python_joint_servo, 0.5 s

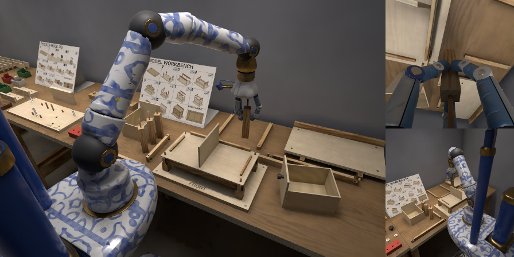R joints 6 37 -32 81 21 67 -26, 531 -235 204, 1 0 -100, 97 -26 1, 20, tips 0 -10 147, 8 6 148, -30 17 149. Torso joints 580. Base. Camera -241 -477 697, 71 42 -56, 49 -87 -5
arm.servo_j([0.103, 0.648, -0.558, 1.421, 0.359, 1.168, -0.448])
arm.gripper.move(0.020)
arm.move_thumb(0.000, -0.010, 0.147)
arm.move_index(0.008, 0.006, 0.148)
arm.move_middle(-0.030, 0.017, 0.149)
torso.move(0.580)
base.move(0.000, 0.000, 0.000)

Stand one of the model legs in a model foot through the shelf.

arm.servo_j([0.190, 0.600, -0.631, 1.499, 0.378, 1.165, -0.365])
arm.gripper.move(0.005)
arm.move_index(0.005, 0.007, 0.147)
arm.move_middle(-0.024, 0.014, 0.147)
